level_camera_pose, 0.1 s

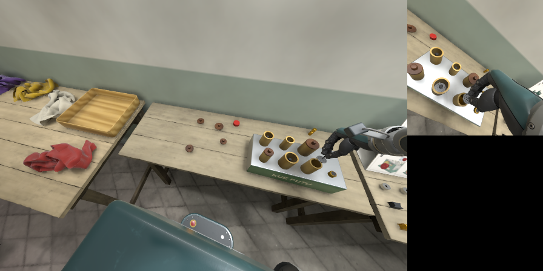R 417 409 210, -4 99 -13, 26 14 96, 1, tips 16 38 124, 24 51 125, 7 57 126, -10 42 56, -22 42 51. Base. Camera 617, 0 82 57, 100 0 0
R604602302496599487526514596001t500500500i500500500m500500500r500500500l500500500 B500500500

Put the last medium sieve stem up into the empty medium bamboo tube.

R604602302497599487526514596000t500511496i499496499m499492496l501499500
